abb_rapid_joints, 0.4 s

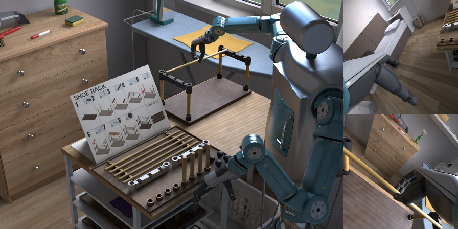R joints 102 114 -106 89 64 -50 44, 267 -742 208, 4 3 -100, 54 -84 0, 7, tips 15 34 124, 24 55 126, 7 56 125. L joints 22 28 3 128 29 -106 15, 443 311 234, 0 0 -100, -100 0 0, 96, tips 15 12 123, 21 -106 124, 4 -106 125. Torso joints 388. Base. Camera 811 1601 1362, -15 -84 -52, -98 17 0
T_ROB_R: MoveAbsJ [102.1,113.7,-106.2,88.7,64.2,-49.9,44.0], vmax, fine, tool0;
T_ROB_R: g_MoveTo 6.7;
T_ROB_R: Set_thumb [15.0,34.0,124.0];
T_ROB_R: Set_index [23.9,55.4,125.8];
T_ROB_R: Set_middle [7.0,55.8,124.9];
T_ROB_L: MoveAbsJ [22.5,27.8,3.2,127.6,28.5,-106.2,14.8], vmax, fine, tool0;
T_ROB_L: g_MoveTo 96.0;
T_ROB_L: Set_thumb [15.2,12.0,123.1];
T_ROB_L: Set_index [21.2,-105.7,124.2];
T_ROB_L: Set_middle [4.1,-106.2,125.3];
Set_torso [388.0];
Set_base [0.0,0.0,0.0];

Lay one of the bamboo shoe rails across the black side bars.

T_ROB_R: MoveAbsJ [101.1,112.3,-107.8,88.7,61.6,-49.9,46.6], vmax, fine, tool0;
T_ROB_R: g_MoveTo 0.0;
T_ROB_R: Set_thumb [16.2,49.1,118.9];
T_ROB_R: Set_index [22.0,46.8,122.7];
T_ROB_R: Set_middle [6.1,47.9,121.2];
Set_base [0.1,0.1,0.0];
